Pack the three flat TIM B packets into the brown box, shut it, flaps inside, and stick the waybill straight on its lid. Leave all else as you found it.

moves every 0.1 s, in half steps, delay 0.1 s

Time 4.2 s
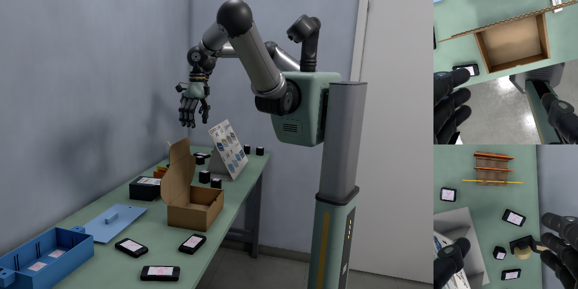C513 R475558691468594509411467531077t500452645i523546646m500546646r477546646e572485699 L486556568501600500559500581077t500549645i523454647m500454647r477454647e516471499

R604506543508448487500e571484542 L506498501
R615508547510444484500e579484538
R617510549511440482500e578488532
R619510548511438482500e577490529
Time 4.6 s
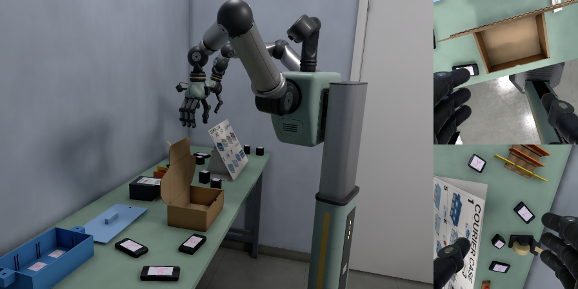C513 R496559701474596506403475494077t500452645i523546646m500546646r477546646e589482709 L487556569501600500559500581077t500549645i523454647m500454647r477454647e516471499

R619510548511438482500e576490523
R614510545509442482500e571492517
R601508541510448484500e560494511
R582506532508458487500
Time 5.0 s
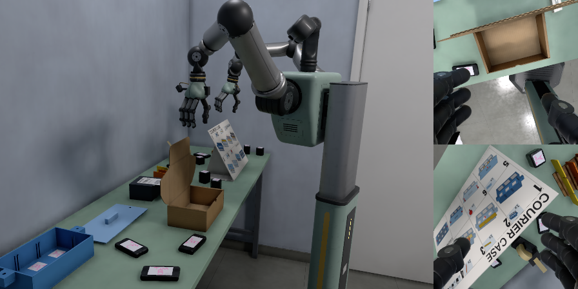C513 R521562712485599505415489449077t500452645i523546646m500546646r477546646e607480715 L487556568501600500559500581077t500549645i523454647m500454647r477454647e516471499

R558504521504470489500
R534500513503482493500
R517500507503492495500
hold
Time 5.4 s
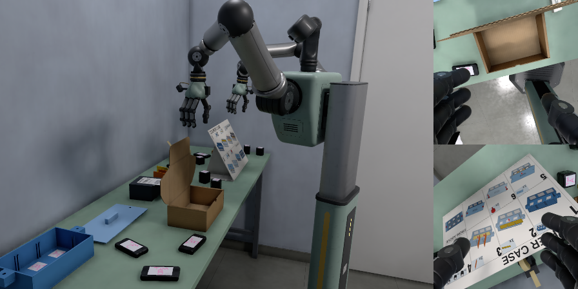C513 R535563718490599506429498429077t500452645i523546646m500546646r477546646e616480716 L487556569501600500559500581077t500549645i523454647m500454647r477454647e516471499

R502498500500500500500
hold
hold
hold
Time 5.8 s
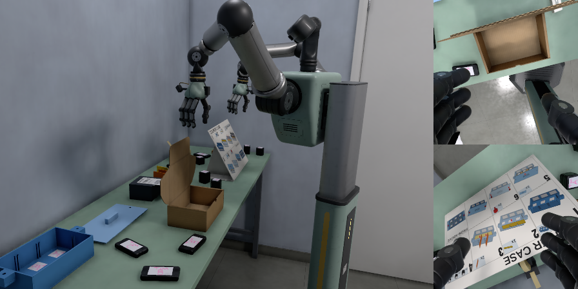C513 R535563718491599507430499429077t500452645i523546646m500546646r477546646e616480716 L487556569501600500559500581077t500549645i523454647m500454647r477454647e516471499

hold
B503495502
B509488504
B516479507
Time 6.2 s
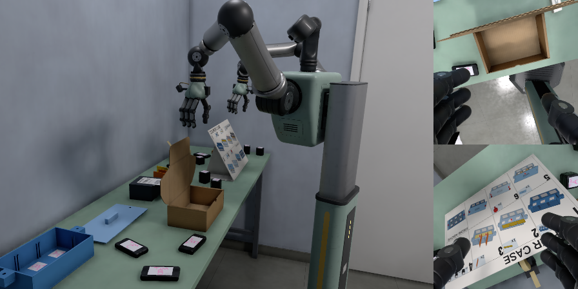C513 R535563719491599507430499428077t500452645i523546646m500546646r477546646e616480717 L487556569501600500559499581077t500549645i523454647m500454647r477454647e516471500

B522471510
B527463512
B532457514
B535453516
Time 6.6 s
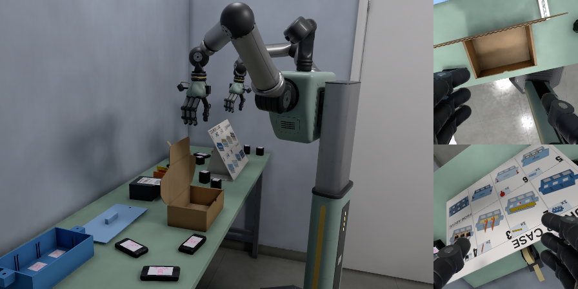C513 R530563735491599507432499426077t500452645i523546646m500546646r477546646e612480733 L487556583501600500556500583077t500549645i523454647m500454647r477454647e518471513

B538449518
B539448518
B540448518
B539448518
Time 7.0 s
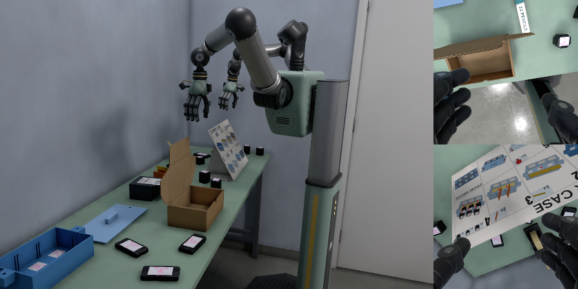C513 R522563758490599506437499423077t500452645i523546646m500546646r477546646e604480760 L487556605501600500552500586077t500549645i523454647m500454647r477454647e522471535

B537450517
B534454515
B530459513
B525466511
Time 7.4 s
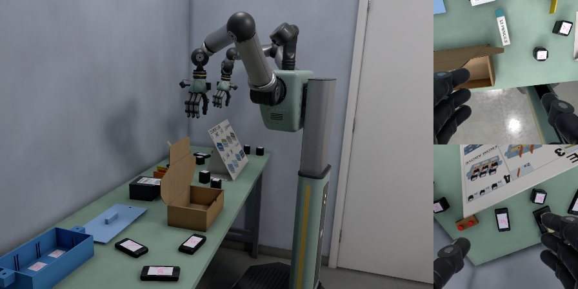C513 R513563781490599505440498420077t500452645i523546646m500546646r477546646e594480787 L486555626501600500547500588077t500549645i523454647m500454647r477454647e524471558

B520473510
B514482507
B507491503
hold
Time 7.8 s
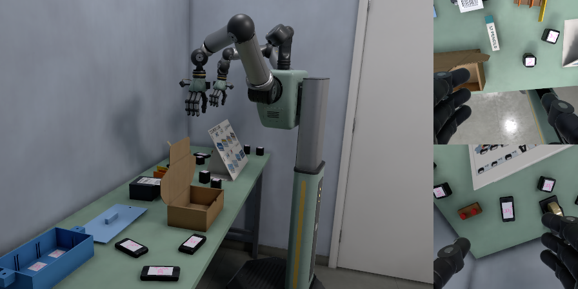C513 R508563792490599505443498418077t500452645i523546646m500546646r477546646e589480802 L485556637501600500545500589077t500549645i523454647m500454647r477454647e525471571

R503496491
hold
hold
hold
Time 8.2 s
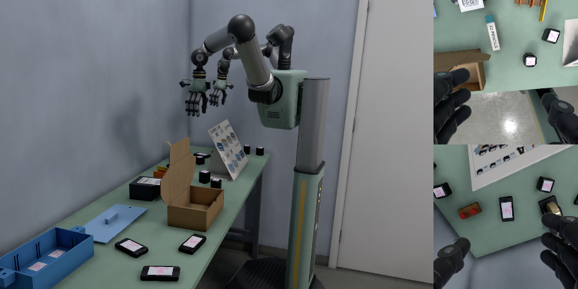C513 R508563790490599506443499418077t500452645i523546646m500546646r477546646e588480803 L485556635501600500545500589077t500549645i523454647m500454647r477454647e525471572

hold
hold
hold
hold
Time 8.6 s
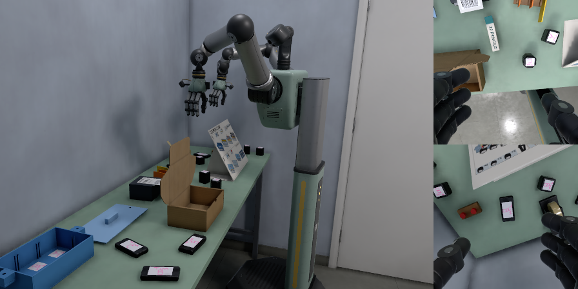C513 R508563791490599505443499418077t500452645i523546646m500546646r477546646e588480803 L485556636501600500545500589077t500549645i523454647m500454647r477454647e525471572

R487512508500500498500
R469530523497500494500
R453546534495498493500
R442558541495498493500
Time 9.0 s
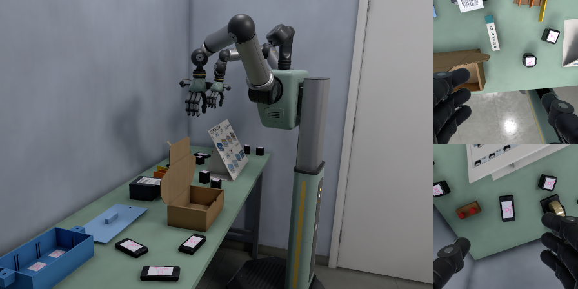C513 R503567794493600504443499418077t500452645i523546646m500546646r477546646e583481802 L485556636501600500545500589077t500549645i523454647m500454647r477454647e525471572

R442572541497500492500
R449584536497500494500
R462596526497498496500
R475606520e446574504
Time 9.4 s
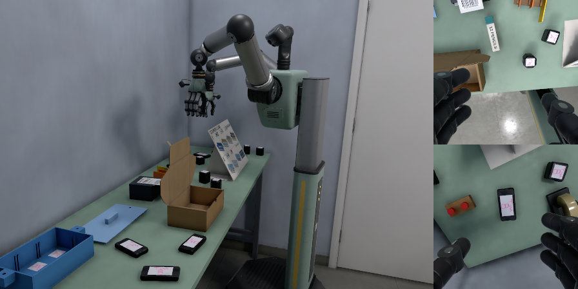C513 R490585802499600500443500418077t500452645i523546646m500546646r477546646e567490799 L485556636501600500545500589077t500549645i523454647m500454647r477454647e525471572

R486610514500500500500e464586514
R491610509e472582512
R495596505e479568507
R496578503e483564505
